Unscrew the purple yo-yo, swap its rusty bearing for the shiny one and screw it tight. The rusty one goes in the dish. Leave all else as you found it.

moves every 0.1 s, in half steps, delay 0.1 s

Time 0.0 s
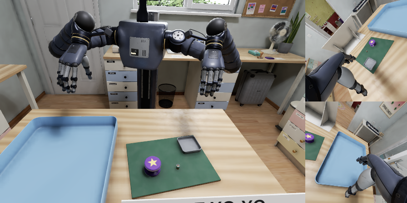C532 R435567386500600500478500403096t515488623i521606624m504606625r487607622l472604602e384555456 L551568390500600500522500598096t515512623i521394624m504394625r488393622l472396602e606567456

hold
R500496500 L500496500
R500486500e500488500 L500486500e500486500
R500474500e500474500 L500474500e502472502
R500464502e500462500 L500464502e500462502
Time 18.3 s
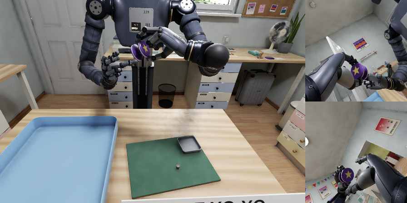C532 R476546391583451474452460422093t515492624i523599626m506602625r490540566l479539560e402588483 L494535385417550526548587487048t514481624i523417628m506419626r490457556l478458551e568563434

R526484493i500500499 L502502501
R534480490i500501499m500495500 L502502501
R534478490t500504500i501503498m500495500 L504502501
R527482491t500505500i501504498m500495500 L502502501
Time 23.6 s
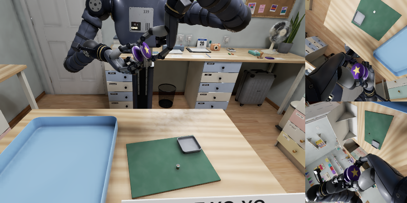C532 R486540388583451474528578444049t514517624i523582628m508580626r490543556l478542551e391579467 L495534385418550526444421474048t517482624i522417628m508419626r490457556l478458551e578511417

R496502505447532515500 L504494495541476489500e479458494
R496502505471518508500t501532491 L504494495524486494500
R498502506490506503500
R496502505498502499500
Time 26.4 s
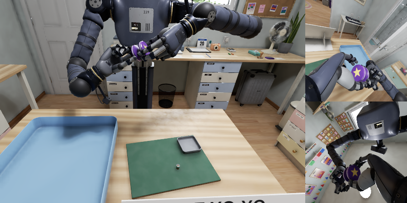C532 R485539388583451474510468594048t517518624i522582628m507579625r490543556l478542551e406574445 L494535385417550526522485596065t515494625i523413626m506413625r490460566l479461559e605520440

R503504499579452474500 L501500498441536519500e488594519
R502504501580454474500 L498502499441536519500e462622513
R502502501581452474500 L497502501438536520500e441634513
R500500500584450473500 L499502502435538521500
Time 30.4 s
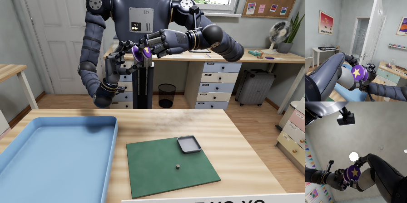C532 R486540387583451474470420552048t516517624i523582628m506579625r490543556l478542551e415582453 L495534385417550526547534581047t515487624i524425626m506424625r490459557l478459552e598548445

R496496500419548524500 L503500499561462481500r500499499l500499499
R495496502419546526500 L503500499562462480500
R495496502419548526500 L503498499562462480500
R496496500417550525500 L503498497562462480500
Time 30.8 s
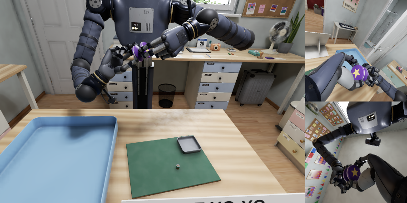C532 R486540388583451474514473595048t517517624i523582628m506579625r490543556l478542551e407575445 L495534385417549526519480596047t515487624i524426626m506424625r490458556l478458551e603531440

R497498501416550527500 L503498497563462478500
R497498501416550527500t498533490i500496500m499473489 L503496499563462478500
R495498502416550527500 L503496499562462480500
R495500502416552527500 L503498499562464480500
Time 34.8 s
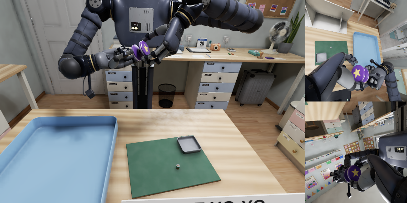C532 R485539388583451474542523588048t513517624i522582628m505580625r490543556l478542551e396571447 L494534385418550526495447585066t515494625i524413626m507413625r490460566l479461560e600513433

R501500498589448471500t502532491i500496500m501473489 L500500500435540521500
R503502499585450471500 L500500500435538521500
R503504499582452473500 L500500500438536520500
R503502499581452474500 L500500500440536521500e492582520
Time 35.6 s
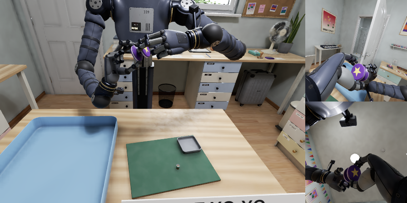C532 R486540387583451474464416541048t514517624i522582628m507579625r490543556l478542551e412580451 L495534385417550526549542576066t515494625i524413626m507413625r490460566l479461560e600546445

R501502503589448471500 L497500501434540521500
R499502502589448471500 L497500501434540521500
R499500502587450472500 L497500501433542523500
R500500504581452474500 L497500501436538520500
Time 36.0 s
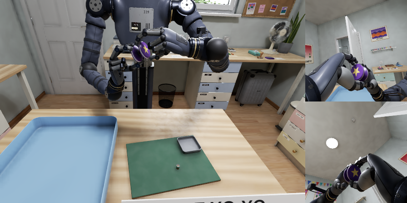C532 R486540387583450474444425464048t514517624i522582628m507579625r490543556l478542551e412586465 L495534385417549526555578528066t516494625i524413626m507413625r490460566l479461560e583561442

R500500504568460480500 L498500499447532515500
R500500504548472487500 L500500500463522511500
R501500503524486494500t502533490i499496500m499473490 L500500500483512506500
L500500500496504500500
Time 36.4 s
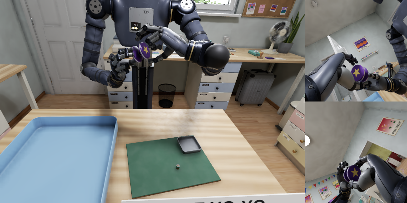C532 R486541388583450474452459422048t514517624i522582628m507579625r490543556l478542551e409588476 L495535385417549526548587488066t516494625i524413626m507413625r490460566l479461560e571562434

hold
R500498500498502499500
hold
hold
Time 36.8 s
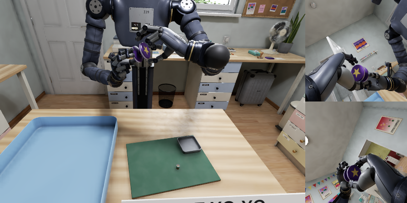C532 R486541388583450474452460422048t515517624i522582628m506579625r490543556l478542551e409589477 L495534385417549526548587487066t516494625i524413626m507413625r490460566l479461560e570562434

Lt499496500i500503500m500505500
hold
Lt500496500i500504500m500505500
Lt500496500i500504500m500505500
Lt500496500i500504500m500505500
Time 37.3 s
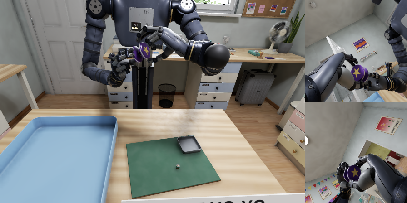C532 R486541388583450474452460422048t515517624i522582628m506579625r490543556l478542551e409589477 L495534385417549526548587487058t515490625i523416626m506417625r490460566l479461560e570562434

Lt500496500i500504500m500505500
Lt500501500i500505500m500505500
Li500505500m500499500
Li500505500m500499500
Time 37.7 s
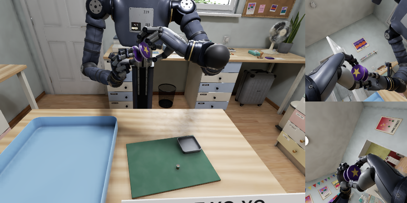C532 R486541388583450474451460422048t515517624i522582628m506579625r490543556l478542551e409589477 L495534385417549526548587487052t515489625i523421626m506422625r490460566l479461560e570561434

Li500501500m500501500
Lt501487499i500505499m500507499r500500499l500500499
Lt502472496i499512498m499513497r500500497l500500497
Lt503461490i498519495m499518494
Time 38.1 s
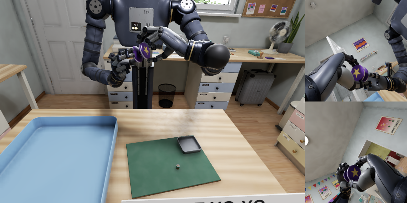C532 R486541388583450474452460422048t515517624i522582628m506579625r490543556l478542551e409589477 L495534385417549526548587487051t515489625i524424626m506422625r490460566l479461560e570561434

Lr500500497l501500497
R500500500492504503500 L500500500504498500500t503462490i498521495m500520494r500500497l501499497
R500500500473516509500 L502498501515490495500e522500511
R500500500451530515500 L502498501525484491500r500500497l500500498
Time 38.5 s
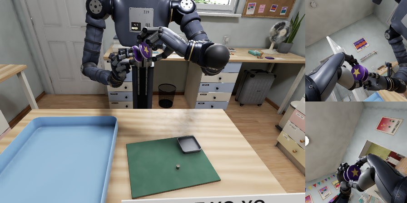C532 R486540388583451474451457424048t516517624i522582628m506579625r490543556l478542551e409588476 L495535385417549526548587489047t515486625i524424625m506423625r490460562l479461556e570562434

R501498498433540521500 L502500501537478489500t504462489r500500497l500500498
R499498497421546524500 L503500499544474487500
R496498499416550527500 L502500501545472486500
R496496499414550526500 L502500501545472486500t505462489r500499498l500499498
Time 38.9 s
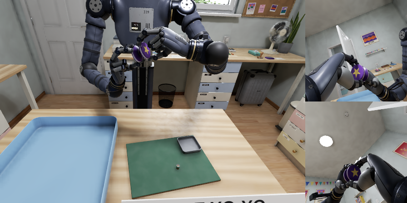C532 R486540388583451474445423469048t516517624i522582628m506579625r490543556l478542551e412586466 L495534385417549526555582519047t514486624i524424625m506423625r491460559l479460553e578562439

R498496499415550524500 L504498501545472486500
R498496499417550525500 L504500500546472486500e557466519
R497496501417550525500 L503500499546472486500i497522495r499499499l500499499
R496496500415548524500t499533490 L503500499545472486500
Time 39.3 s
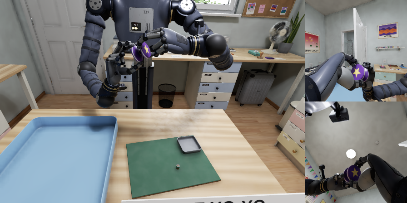C532 R486540387583451473464416541048t516517624i522582628m506579625r490543556l478542551e413581453 L495534385417550526555562556047t515486624i524424626m506423625r491459557l479459551e590558444

R496496500414548526500 L503500499545472486500
R495494502416550527500 L503498497545472486500r500498499
R497494503416550527500 L505498498545472486500
R497496503416548527500 L504498500545472486500
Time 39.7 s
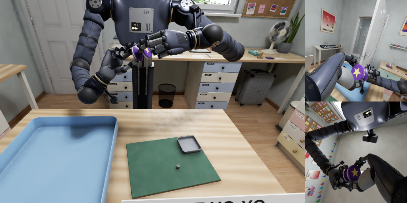C532 R486540387583451473504458590048t516517624i522582628m506579625r490543556l478542551e408575445 L495534385417549527546533583047t515486625i524424626m506424625r490458556l478459551e600546445

R497498503416548527500 L503498499545472484500
R497498503416548527500 L503498497545472484500
R497500503416550527500 L503498497545472486500
R499500504416550527500 L503498497545472486500
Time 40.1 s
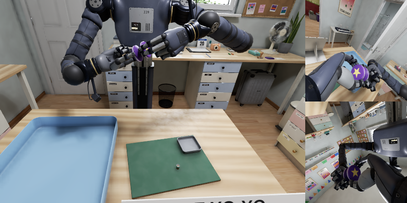C532 R486539388583451474541523588048t516517624i522582628m506579625r490543556l478542551e398571446 L495534385417549526529497596047t515486625i524424626m506424625r490457556l478459551e603535443

R499500504416548527500 L504496500545472486500
R499502504416550527500e462502541 L504496500545474486500e488462471
R497502503416550527500 L503496497545474484500
R497502503419550526500 L503494499545474486500
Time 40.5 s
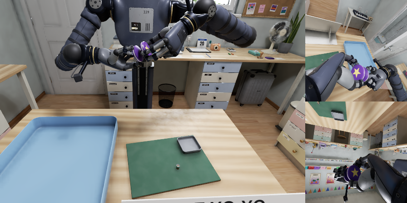C532 R486540388583451474556575535048t515517624i522582628m506579625r490543556l478542551e389571453 L496534385417549526506462592047t515487624i524425626m506424625r490457556l478459551e602528438

R497504503421548524500e480510546 L503494499542474487500
R499504504423546525500 L503494499540476486500
R499504504424546523500e539552563 L503494499540476486500
R499504504426546522500t499533490 L503494499539476488500
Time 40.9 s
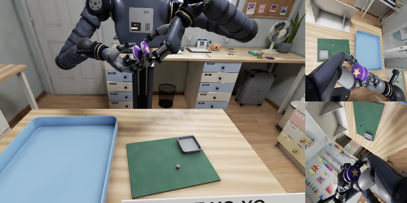C532 R486539388583451475540585465048t515517624i522582628m506579625r490543556l478542551e385573462 L496534385417550526484435574047t514486624i524424626m506423626r490457556l478459551e597522431

R499506502436542520500 L504494500535480488500
R499504502448534518500 L504496501530484490500
R499498504468520509500 L500502500517492494500
L498502499505498498500
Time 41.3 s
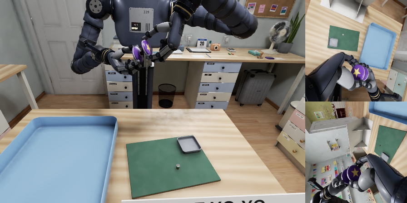C532 R486540388583451474511560421048t514517624i522582628m506579625r490543556l478542551e398585475 L496533385417550525467420550047t515486624i524424626m506424626r490457556l478459551e592518426

hold
hold
R492506503500500500500 L517492494500502500500
R481512505 L533490483496506499500
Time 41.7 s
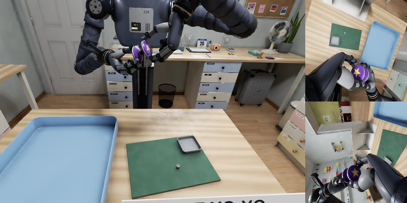C532 R486540389583450474508556418048t514517624i522582628m506579625r490543556l478542551e399586477 L496534384417550526466419548047t515486624i524424626m506424626r490457556l478459551e591517426

R469516507 L526524467487518490500
R461520506 L510564454476530484500
R452522490 L500586446471536480500
R447520472 L497594443470538477500e474522485
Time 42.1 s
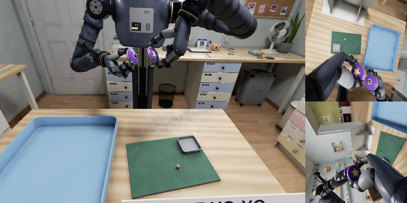C532 R480544390583451474508556417048t514517624i522582628m506579625r490543556l478542551e391582480 L502539378424558531468426560047t515486624i524424626m506424626r490457556l478459551e591519425

R447516459 L496594445468538478500e472520484
R450512452 L496594447468538478500e471524486
R451512450 L497594447468538478500e467526485
R450512452 L497594447468538478500e468526487
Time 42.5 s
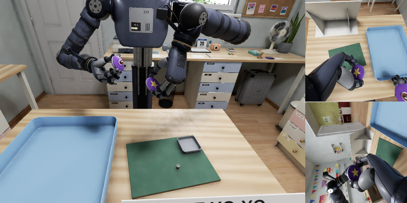C532 R468547382583450474508556417048t514517624i522582628m506579625r490543556l478542551e377571475 L502561366446576535479447582047t515486624i524424626m506424626r490457556l478459551e584524422

R452512453 L497594447468538478500e468528489
R455510456 L497596449468538478500e467530491
R461508463 L497594449468538478500e464532492
R469506470t502533490 L496594451468538478500e462534493
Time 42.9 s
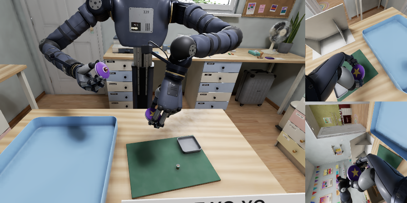C532 R458550371583450474508556417048t514517624i522582628m506579625r490543556l478542551e365555464 L502582354469591528499470595047t515486624i524424626m506424626r490457556l478459551e577530419

R478504478 L496596451467540480500e461534495
R484504487 L498596452467538480500
R491502494 L498590456471534482500
L498582462474530483500
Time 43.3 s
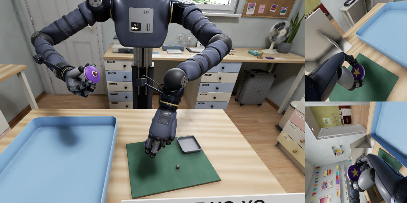C532 R452551366583450474508556417048t514517624i522582628m506579625r490543556l478542551e363548460 L503604342491599512525491596047t515486624i524424626m506424626r490457556l478459551e567537418

L498564478483518489500
L499548491491508496500
R502498501 L499534497
L500526500
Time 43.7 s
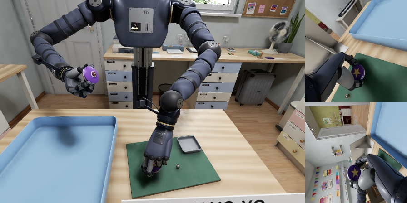C532 R452551366583450474508556418048t514517624i522582628m506579625r490543556l478542551e363547460 L503618336500600500539499592047t515486624i524424626m506424626r490457556l478459551e559544418

L500512500
hold
hold
Lt503471494i498516497m500515496
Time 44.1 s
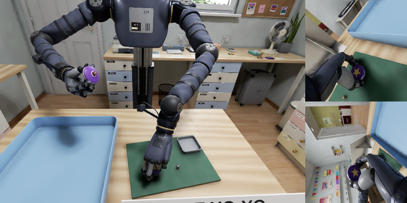C532 R452551366583450474508556418048t514517624i522582628m506579625r490543556l478542551e363547460 L503621336500600500539500592047t515487624i524425626m506424625r490457556l478459551e558546419

Lt501490499i499505499m500505499
Lt500501500i500499500m500499500
Lt500502500i500498500m500498500
Lt500503500i500497500m500497500
Lt500503500i500496500m500496500
Lt500508500i500490500m500489500r500502504l500500503
